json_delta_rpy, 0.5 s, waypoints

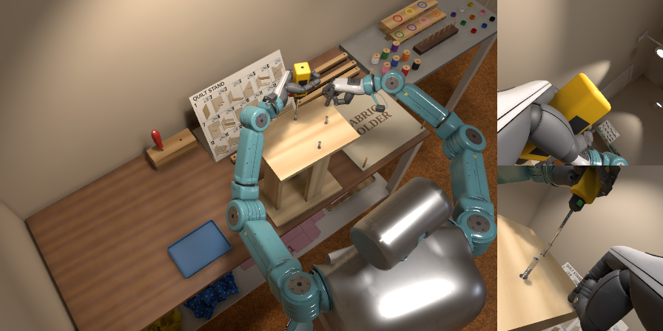R 621 -103 1206, 15 48 -86, 55 69 48, 0, tips 21 44 80, 18 43 123, 6 44 75. L 589 -29 1388, -23 -97 5, -97 23 1, 0, tips 16 -37 120, 21 -51 122, 5 -39 117. Base. Camera -189 435 2397, 49 -15 -86, -33 -94 -2

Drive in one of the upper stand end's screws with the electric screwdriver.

{"right": {"position": {"x": 1.8, "y": -0.6, "z": -21.2}, "rotation": {"roll": -1.2, "pitch": 1.2, "yaw": 0.1}, "thumb": {"thumb_x": 0.5, "thumb_y": 0.4, "thumb_z": 1.0}, "index": {"index_x": 0.0, "index_y": -4.9, "index_z": -3.1}, "middle": {"middle_x": 0.4, "middle_y": 0.0, "middle_z": 0.3}}, "left": {"position": {"x": 2.9, "y": -0.5, "z": -2.7}, "rotation": {"roll": 0.2, "pitch": 0.1, "yaw": 0.0}, "thumb": {"thumb_x": -1.9, "thumb_y": -18.1, "thumb_z": -6.1}, "index": {"index_x": -2.0, "index_y": 21.0, "index_z": -10.0}, "middle": {"middle_x": 1.0, "middle_y": 9.7, "middle_z": -7.8}}, "base": {"forward": 0.2, "left": -0.1, "turn_left": 0.0}}
